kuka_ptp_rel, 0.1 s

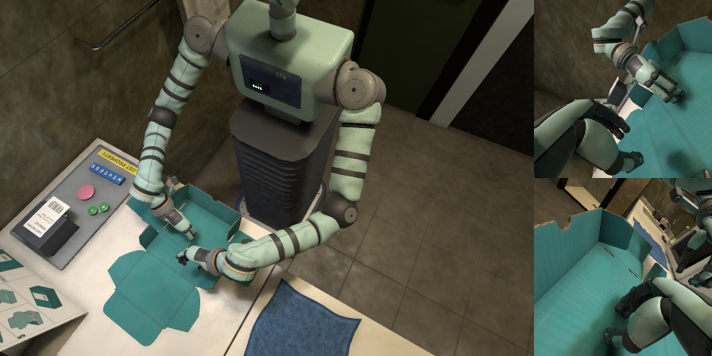R joints 41 25 -29 85 87 -87 -13, 501 -73 834, 0 1 -100, 26 97 1, 24, tips 14 21 103, 18 57 105, 3 58 105. L joints 52 26 -31 75 98 -68 -41, 583 32 915, 28 -26 -92, -9 95 -30, 30, tips 13 -18 105, 17 -60 105, 3 -61 105. Torso joints 264. Base. Camera 656 327 1757, -42 -26 -87, -50 87 -2

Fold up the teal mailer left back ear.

R: GRIP(27.8)
L: PTP_REL {A1 -0.56, A2 1.05, A3 1.07, A4 -1.29, A5 2.53, A6 -1.41, A7 -2.75}
L: GRIP(29.5)
